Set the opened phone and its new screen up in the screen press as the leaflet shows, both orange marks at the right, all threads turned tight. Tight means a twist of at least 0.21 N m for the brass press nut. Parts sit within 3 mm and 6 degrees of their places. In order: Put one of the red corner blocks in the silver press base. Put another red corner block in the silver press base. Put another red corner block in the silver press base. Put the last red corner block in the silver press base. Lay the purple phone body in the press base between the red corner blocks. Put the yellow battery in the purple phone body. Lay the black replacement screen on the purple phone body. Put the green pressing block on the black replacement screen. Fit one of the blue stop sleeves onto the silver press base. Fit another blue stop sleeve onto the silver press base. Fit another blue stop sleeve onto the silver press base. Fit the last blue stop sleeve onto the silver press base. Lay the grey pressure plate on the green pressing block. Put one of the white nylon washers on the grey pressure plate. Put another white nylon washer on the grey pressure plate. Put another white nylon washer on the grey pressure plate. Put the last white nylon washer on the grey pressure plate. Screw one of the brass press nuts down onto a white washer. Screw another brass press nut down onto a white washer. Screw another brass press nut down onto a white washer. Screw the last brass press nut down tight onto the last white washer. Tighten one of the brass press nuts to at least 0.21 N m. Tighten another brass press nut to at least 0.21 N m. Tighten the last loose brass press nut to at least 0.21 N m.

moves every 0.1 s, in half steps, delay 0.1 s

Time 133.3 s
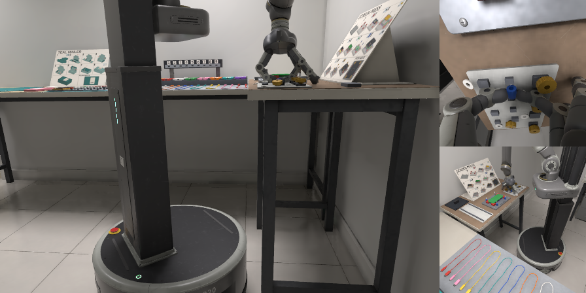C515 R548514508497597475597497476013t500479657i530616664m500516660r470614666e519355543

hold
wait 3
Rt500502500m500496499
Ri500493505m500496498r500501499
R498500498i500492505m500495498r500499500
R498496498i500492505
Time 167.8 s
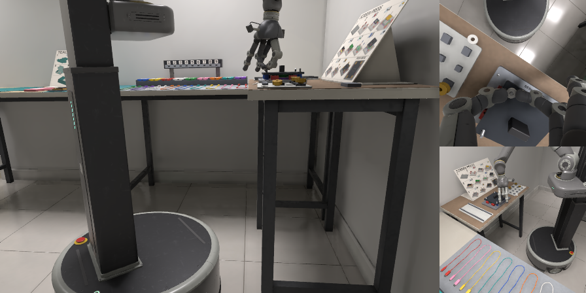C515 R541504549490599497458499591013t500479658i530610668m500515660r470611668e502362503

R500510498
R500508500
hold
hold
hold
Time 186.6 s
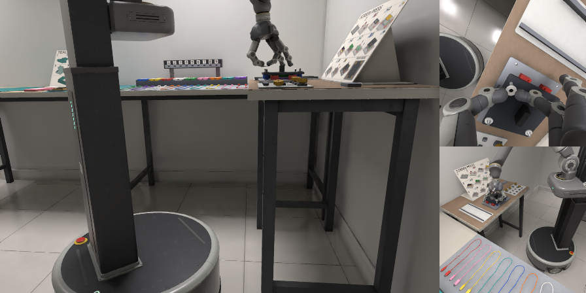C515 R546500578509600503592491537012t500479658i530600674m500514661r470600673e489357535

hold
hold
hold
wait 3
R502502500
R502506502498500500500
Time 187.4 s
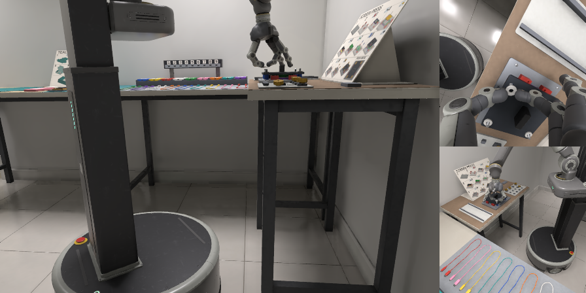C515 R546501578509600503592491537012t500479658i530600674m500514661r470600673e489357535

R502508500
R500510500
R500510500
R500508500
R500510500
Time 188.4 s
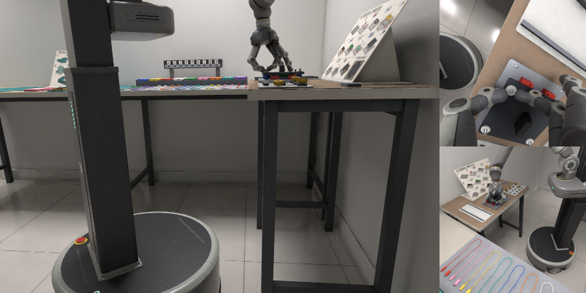C515 R546505578509600502592491537012t500479658i530600674m500514661r470600673e492360537

hold
R500500500t500503499m500495496
R500498500t500501500m500498499
R500496500t500499500m500501500
R500494500t500498500m500502500
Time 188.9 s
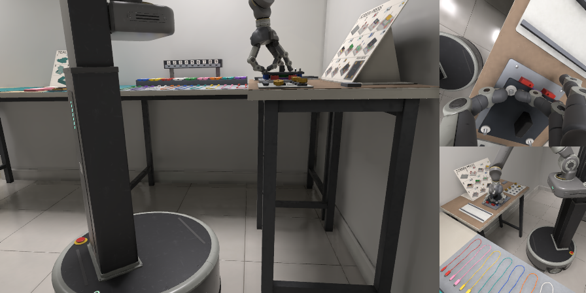C515 R546505578509600502592491537012t500478659i530600674m500514660r470600673e491360537

R500486500t500496500m500504500
R500476500t500492500i500508496m500511500r500508496
R498472498i500515491m500511500r500514492
R500474500t500496499i500516490r500516490
R500484500i500515489r500515489
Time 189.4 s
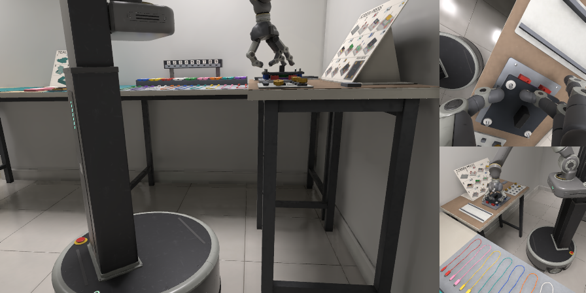C515 R546500578509600503592491537030t500471659i530610668m500524660r470610668e489357536

Ri500511492r500511491
Ri500507494r500507494
Rr500504497
R500500496500502500500t500502500i500502498m500499499
R501500482502512500500t500503499i500498502m500496498r500497502
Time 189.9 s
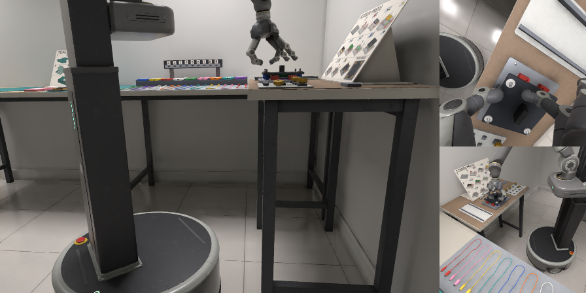C515 R546499578509600502592491537033t500471658i530624658m500527660r470625657e488356535

R502500460502526500500t500500501i500501499m500499499r500499500
R506502430502544502500t500501500i500499501m500497499r500499501
R506504404504560504500t500502499i500493506m500496499r500495504e500486466
R506502390504570504500t500501500i500501499m500501501r500502499e498486460
R507502384504574502500
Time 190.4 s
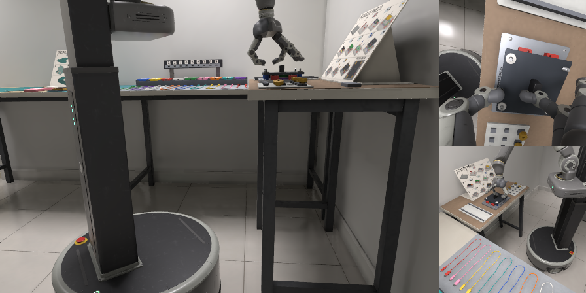C515 R547499560508600502600492498026t500473657i530620661m500522659r470620660e487354530

R507504384506574502500
R507502384506574502500
R507504382504574500500
R507502384504574500500
R505502386504574500500
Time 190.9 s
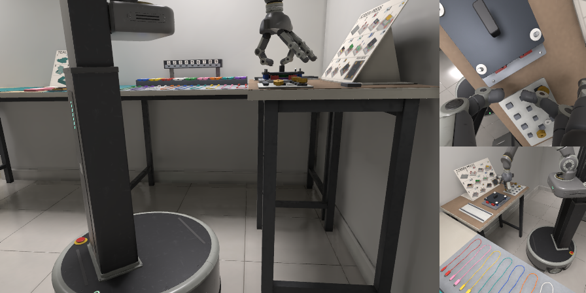C515 R549500528507600501573496432029t500473658i530624657m500525660r470624658e487351520

R507502384504574498500
R507504384504572496500
R505504386504572496500
R504506392502570496500
R506510404500562496500
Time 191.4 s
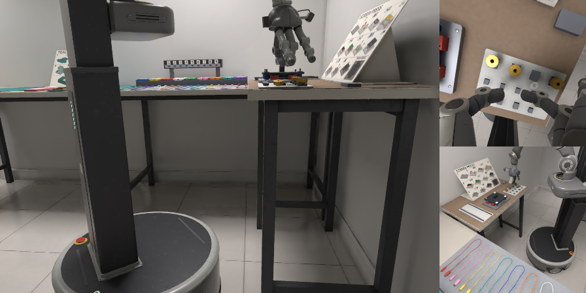C515 R551501495510599500509499400029t500473658i530625657m500525660r470624658e489351510

R504518434500542498500
R502522464500522498500
R501514486
R500504498
hold
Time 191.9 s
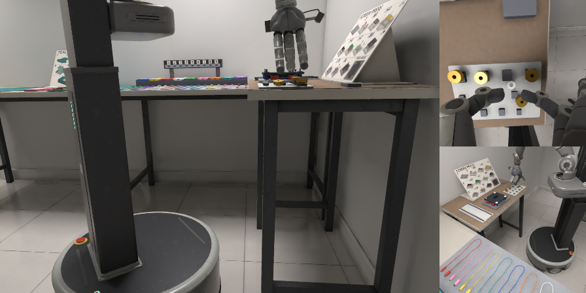C515 R552505482511599498481500402029t500473658i530625657m500525660r470624658e493354506

hold
hold
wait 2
R500510502502498506500
R500520502501494514500
R500528500501492516500
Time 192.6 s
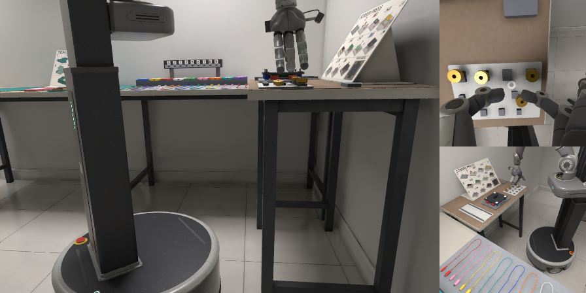C515 R551506483510599498482500402029t500473658i530625657m500525660r470624658e494355506

R498532500503492514500
R498534500502496508500
R500532500
R500520502
hold
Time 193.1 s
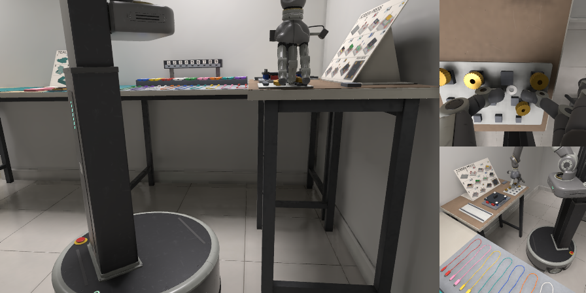C515 R551514483500600500487500401029t500473658i530625657m500525660r470624658e502362506

hold
hold
Rt500504500m500495500
hold
Rt500504500
Rt500503501m500496501
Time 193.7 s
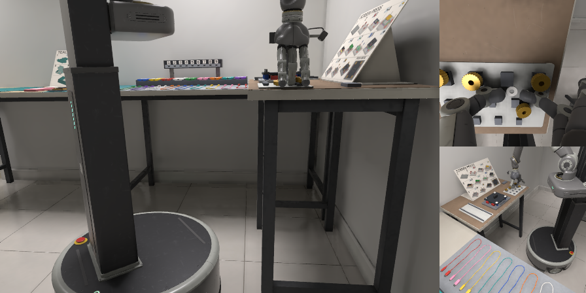C515 R551515483500600500487500401024t500475657i530625657m500522660r470624658e502363506

Rt500503501m500496501
Rt500503500m500495500
Rt500504500m500495500
Rt500504500m500495500
Rt500499500m500499500
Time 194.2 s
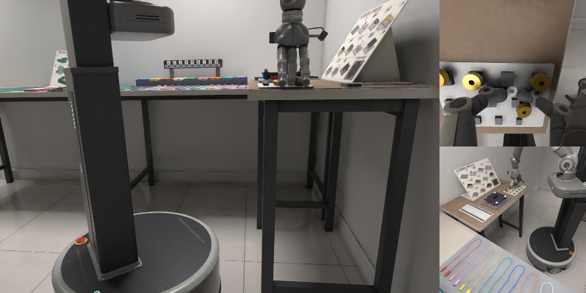C515 R551515483500600500487500401015t500478658i530625657m500516660r470624658e502363506

Rt500501499i500497503m500496498r500499500
Rt500502498i500493506m500495497r500495504
R500502500t500504498i500493506m500495497r500493506
R500490500i500492506m500495498r500495504e494492494
R500468500i500492506r500496503
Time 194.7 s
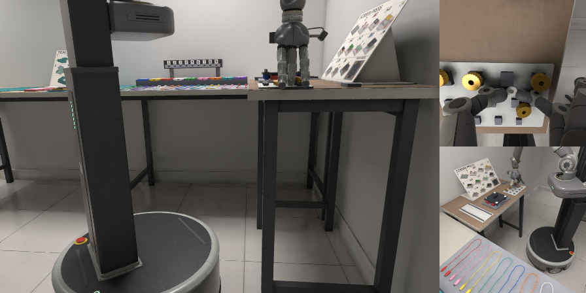C515 R551515483500600500487500401014t500478658i530619662m500516660r470616665e502363506

R505452518500496500500i500492506
R515446555500490500500t500503499i500492505r500498502
R525454590500484500500i500492505m500494497r500498501
R532472610500480502500
R533486618500480502500i500494503
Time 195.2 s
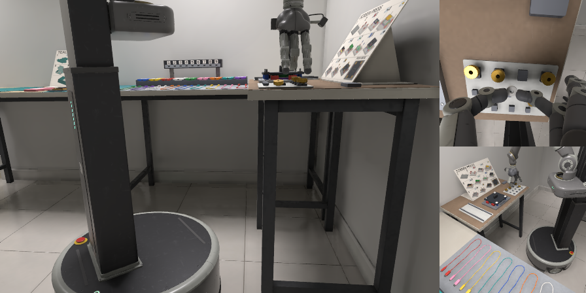C515 R554503494501600500494500400014t500478658i530607670m500516660r470611668e496356512

R535490620500480500500
R533490622500478500500i500496502
R533492622502478500500
R535492622502478500500
R535490622500478500500
